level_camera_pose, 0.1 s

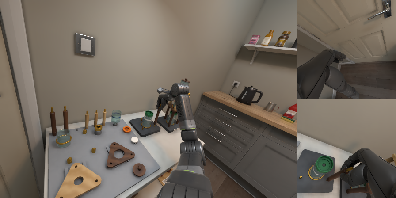R 153 324 674, -2 100 9, -30 -9 95, 10, tips 16 34 124, 22 59 127, 4 58 127, -10 40 66, -21 39 60. L -440 113 0, 0 100 0, 92 0 -38, 96, tips 15 12 123, 21 -106 124, 4 -106 125, -13 -107 122, -28 -104 102. Base. Head -68 17. Camera 496, 9 38 92, 97 -23 0
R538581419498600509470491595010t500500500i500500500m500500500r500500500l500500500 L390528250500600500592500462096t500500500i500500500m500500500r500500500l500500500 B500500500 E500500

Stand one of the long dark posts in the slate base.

R538582419498600509470491595000t499508497i500497499m500495498l501500500 E501500
